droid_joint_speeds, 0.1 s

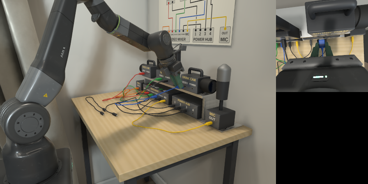R joints -23 35 78 -10 41 22, 666 162 152, 45 6 -89, 13 -99 0, 20. Torso joints 369. Base. Camera 207 -629 375, 30 91 -27, 95 -32 -3

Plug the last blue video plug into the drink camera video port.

[0.02, 0.08, -0.10, 0.02, 0.02, -0.04, 1.00, 0.000, 0.000, 0.000, 0.00]
